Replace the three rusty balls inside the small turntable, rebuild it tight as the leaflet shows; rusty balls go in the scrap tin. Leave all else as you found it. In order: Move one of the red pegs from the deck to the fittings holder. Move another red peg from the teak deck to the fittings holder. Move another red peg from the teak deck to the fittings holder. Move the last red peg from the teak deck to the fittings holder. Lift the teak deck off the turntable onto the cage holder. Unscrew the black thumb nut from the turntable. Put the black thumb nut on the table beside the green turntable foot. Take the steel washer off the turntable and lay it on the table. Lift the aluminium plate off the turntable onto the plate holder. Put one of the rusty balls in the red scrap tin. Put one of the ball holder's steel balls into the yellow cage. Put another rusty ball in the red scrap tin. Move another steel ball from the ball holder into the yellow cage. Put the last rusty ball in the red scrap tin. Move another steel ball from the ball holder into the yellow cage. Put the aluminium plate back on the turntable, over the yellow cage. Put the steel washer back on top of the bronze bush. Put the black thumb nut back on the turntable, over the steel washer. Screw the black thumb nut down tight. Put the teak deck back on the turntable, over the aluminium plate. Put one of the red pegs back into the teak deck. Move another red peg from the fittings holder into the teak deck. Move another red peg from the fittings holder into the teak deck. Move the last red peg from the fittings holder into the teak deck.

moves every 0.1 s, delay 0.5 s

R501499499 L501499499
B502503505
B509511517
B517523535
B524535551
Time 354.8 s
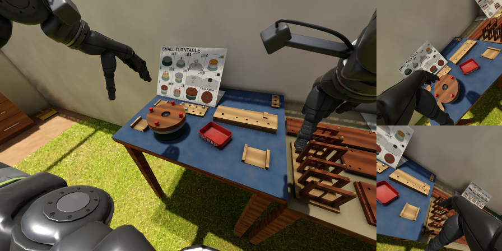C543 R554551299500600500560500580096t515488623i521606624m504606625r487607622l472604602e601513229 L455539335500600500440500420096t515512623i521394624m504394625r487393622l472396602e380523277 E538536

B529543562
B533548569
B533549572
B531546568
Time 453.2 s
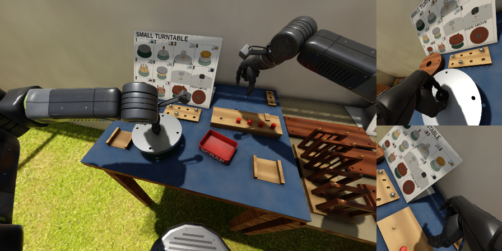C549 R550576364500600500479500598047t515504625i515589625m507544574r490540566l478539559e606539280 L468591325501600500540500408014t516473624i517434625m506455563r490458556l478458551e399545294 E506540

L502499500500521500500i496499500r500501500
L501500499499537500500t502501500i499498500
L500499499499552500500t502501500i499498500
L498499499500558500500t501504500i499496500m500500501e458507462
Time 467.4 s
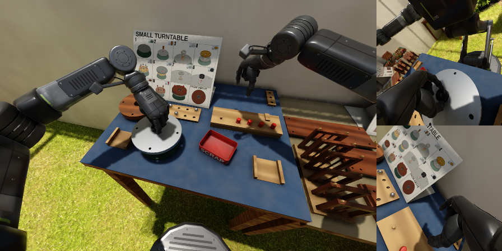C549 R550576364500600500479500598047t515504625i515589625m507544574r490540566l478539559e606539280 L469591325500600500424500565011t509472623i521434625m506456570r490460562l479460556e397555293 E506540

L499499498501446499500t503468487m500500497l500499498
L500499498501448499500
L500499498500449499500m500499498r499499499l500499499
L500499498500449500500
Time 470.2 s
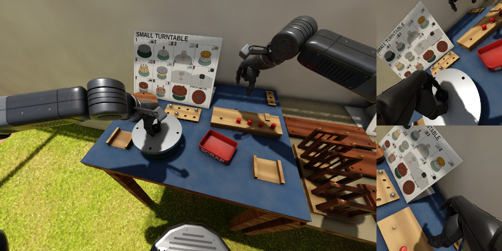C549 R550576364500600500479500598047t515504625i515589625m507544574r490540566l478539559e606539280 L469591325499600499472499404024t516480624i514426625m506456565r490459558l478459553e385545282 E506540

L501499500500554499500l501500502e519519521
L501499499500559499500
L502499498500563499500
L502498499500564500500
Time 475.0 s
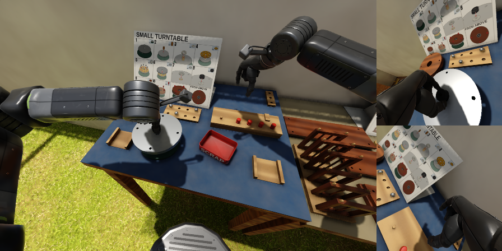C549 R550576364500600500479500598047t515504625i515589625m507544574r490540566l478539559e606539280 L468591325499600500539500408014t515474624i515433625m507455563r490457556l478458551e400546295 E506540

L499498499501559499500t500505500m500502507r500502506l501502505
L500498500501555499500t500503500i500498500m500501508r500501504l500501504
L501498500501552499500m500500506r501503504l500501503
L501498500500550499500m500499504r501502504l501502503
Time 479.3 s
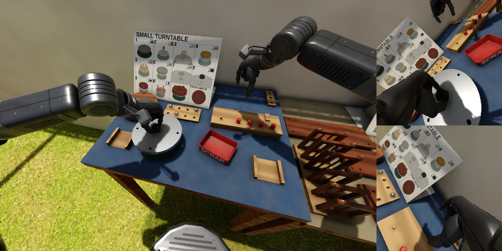C549 R550576364500600500479500598047t515504625i515589625m507544574r490540566l478539559e606539280 L468591325500600499448499415014t514473624i515433626m507455563r490458557l478459551e381550278 E506540

hold
Lt504482495r500499499
hold
Lt502490498i502511497
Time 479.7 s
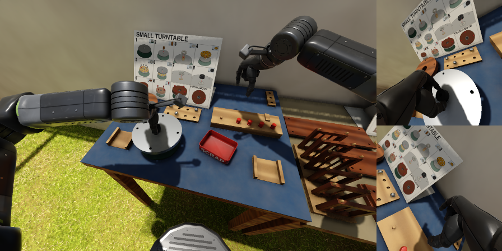C549 R550576364500600500479500598047t515504625i515589625m507544574r490540566l478539559e606539280 L468591325501600499531499405015t514474624i515434626m507455563r490458556l478458551e395549292 E506540

L501499499500502500500t499499500i500501500r500501500e500496499
L501499499500507500500t499501500i500499500e493489495
L500499499500515500500t500501500i500499500
L500499499500526500500t500502500i500499500
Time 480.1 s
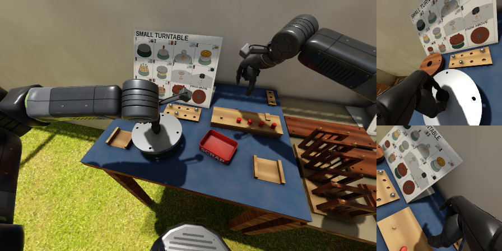C549 R550576364500600500479500598047t515504625i515589625m507544574r490540566l478539559e606539280 L468590324500600500540500408015t515474624i515434626m507455563r490457556l478458551e400545295 E506540

L500500499500541500500t500503500i500499500
L499499499500552499500t500505500i500494499m500501504r500501502l500500502
L499499499500557499500t501503500i501495499m500501506r500501506l500501503
L499498500500557499500m499500506r500501505l501502506
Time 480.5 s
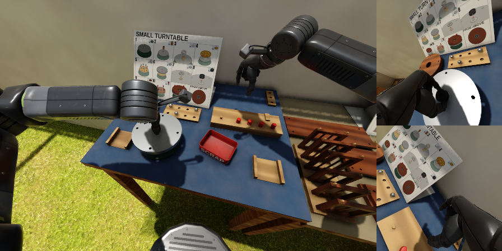C549 R550576364500600500479500598047t515504625i515589625m507544574r490540566l478539559e606539280 L469590324500600500535500406018t514475624i514431626m507455563r490458556l478458551e399544294 E506540

L500498500500555499500i501500500m499500506l501501503
L500498501500553499500i500501500m500501505r500500502l500500502
L500498500500551499500m500501504r500500502l500500502
L501499500500549499500r500500502e503504504
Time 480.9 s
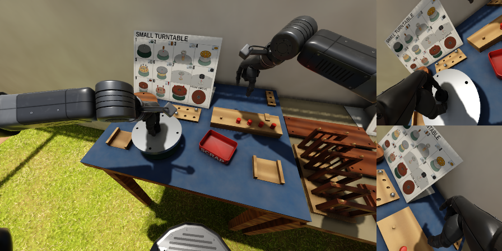C549 R550576364500600500479500598047t515504625i515589625m507544574r490540566l478539559e606539280 L469591324499600499481499402023t514479624i514427625m507455565r490459557l478458552e388545286 E506540

L501498500501536498500r500500502
L501498500501518498500m500500501r500500502l500500501
L500499499500505499500r500500502l500500501
hold
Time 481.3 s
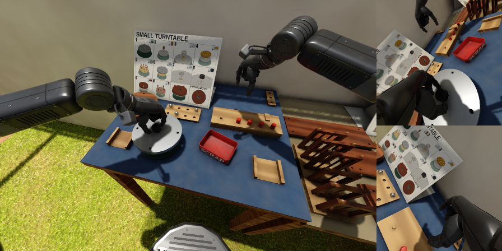C549 R550576364500600500479500598047t515504625i515589625m507544574r490540566l478539559e606539280 L469591325499600499422499438024t515480624i515426625m506456572r490459562l478460556e380548277 E506540

hold
Lt500496500i500504500l501501501
hold
Lt500496500i500504500
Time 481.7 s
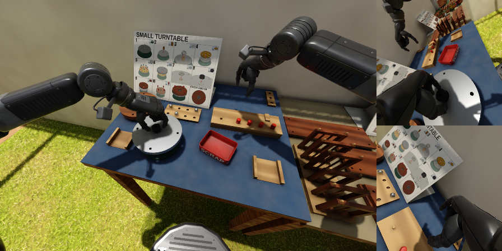C549 R550576364500600500479500598047t515504625i515589625m507544574r490540566l478539559e606539280 L469591325500600500404500473023t515480624i515426625m506457574r490459564l478460558e381549278 E506540

Lt500497500i500504500
Lt500497500i500504500
Lt500497500i500499500
Lt500499500i500502500
Lt501492498i501509498m500500498r500500499l500500499
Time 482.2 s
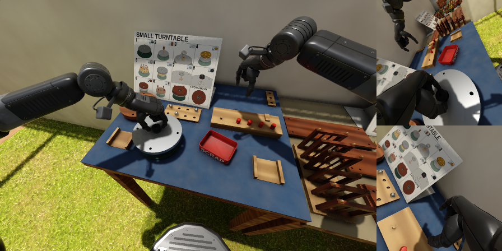C549 R550576364500600500479500598047t515504625i515589625m507544574r490540566l478539559e606539280 L469591325501600500404500473019t515477624i515429625m506457574r490459566l479461559e381549278 E506540

Lt501485496i502516496m500500497r500500497l500500497
Lt501483495i502518495m500500497l501500497
L500499499500495501500t501482495i502518495m500500497r500500497
L500499499500482501500i502518495m500500497r500500497l501499498
L500498499500468501500t502483495m500500497l500500498
L500498498501458500500m500500497r500500497l500500498
L499499498501453500500m500500497l500500498
L500499498500449500500m500500497r500499497l500499498e509501511
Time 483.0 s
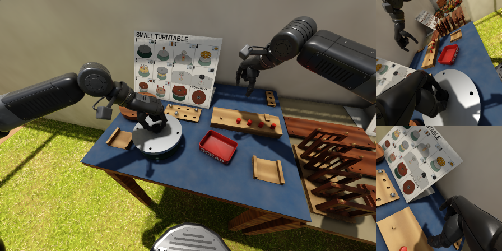C549 R550576364500600500479500598047t515504625i515589625m507544574r490540566l478539559e606539280 L469591325500600500404500473014t515473624i516432625m506457572r490459564l479461557e381549278 E506540

L500499499500446500500
L500499499500444500500m500499498r500499498l500499498
L500498499500443500500e536491535
L501499499500444501500
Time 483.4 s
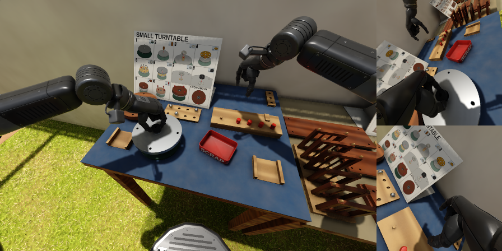C549 R550576364500600500479500598047t515504625i515589625m507544574r490540566l478539559e606539280 L469591325499600500418499443013t514473624i515432625m507457568r490460560l479461554e379548276 E506540

L501498499500446501500m500499499r499499499l500499499e546484535
L500497499500464501500e533484522
L500495499500483501500
L499496499
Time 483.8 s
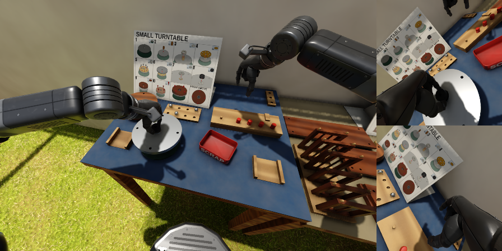C549 R550576364500600500479500598047t515504625i515589625m507544574r490540566l478539559e606539280 L468590325500600500473500404013t515473624i515432625m507456565r490459557l479459552e384548282 E506540

hold
hold
hold
L500495499e501491499
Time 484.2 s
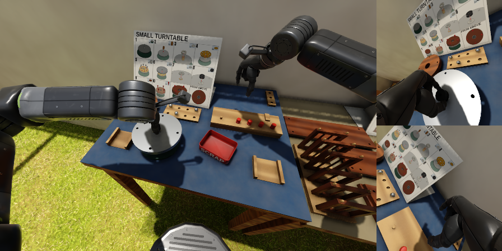C549 R550576364500600500479500598047t515504625i515589625m507544574r490540566l478539559e606539280 L469590324500600500537500407014t515473624i515433625m507455563r490458556l478458551e399543294 E506540

L500491499e500486498
L500486499e499482497
L501485499500501499500e500486497
L507484501500505500500e501487499
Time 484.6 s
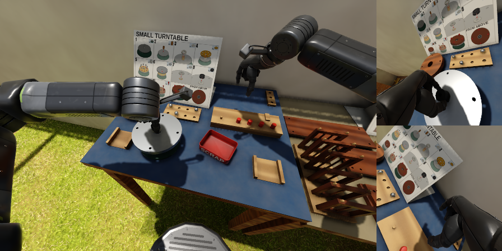C549 R550576364500600500479500598047t515504625i515589625m507544574r490540566l478539559e606539280 L468589324499600500540500409014t515473624i515433625m507455563r490458556l478458551e400541295 E506540

L515485505500510500500
L530493512500519500500
L543501518500528500500
L552507521500534500500
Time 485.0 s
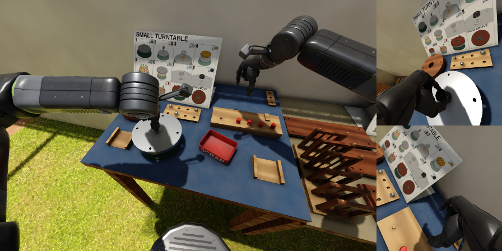C549 R550576364500600500479500598047t515504625i515589625m507544574r490540566l478539559e606539280 L468586324500600500540500408014t515473624i515433625m507455563r490458556l478458551e400537294 E506540

L553509521501536499500
L548514519501534499500
L540522515501530499500
L527536510500519499500
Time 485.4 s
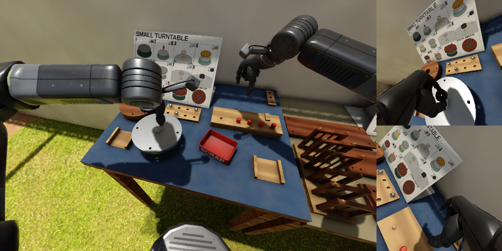C549 R550576364500600500479500598047t515504625i515589625m507544574r490540566l478539559e606539280 L474582327500600500529500404014t515473624i515433625m507455563r490458556l478458551e402533295 E506540

L516548506500509499500
L506549502
L502538500
L499524499
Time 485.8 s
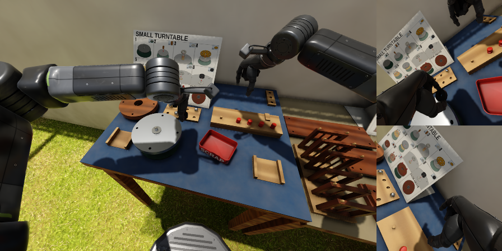C549 R550576364500600500479500598047t515504625i515589625m507544574r490540566l478539559e606539280 L495586336499600500480499402014t515473624i515433625m507455563r490458556l478458551e410537299 E506540

L500515498
L499510499
L500509499
L499506499
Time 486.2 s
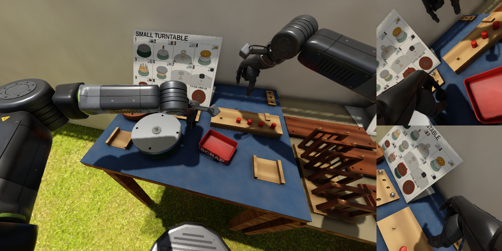C549 R550576364500600500479500598047t515504625i515589625m507544574r490540566l478539559e606539280 L501603338500600499468499405014t515473624i515433625m507455563r490458556l478458551e414547302 E506540

hold
hold
hold
Ri500501500
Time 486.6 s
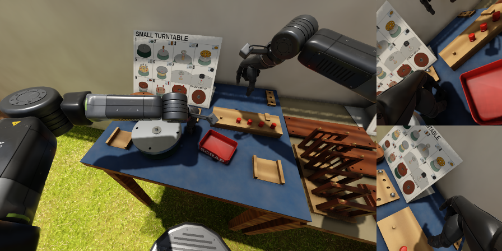C549 R550576364500600500479500598047t515504625i515589625m507544574r490540566l478539559e606539280 L501609338500600500468500405014t515473624i515433625m507455563r490458556l478458551e414552302 E506540

Rt500496500i500505500
Rt500491500i500511500
Rt500486499i500514499 Lt500483495r500499500
Rt500488498i500510498
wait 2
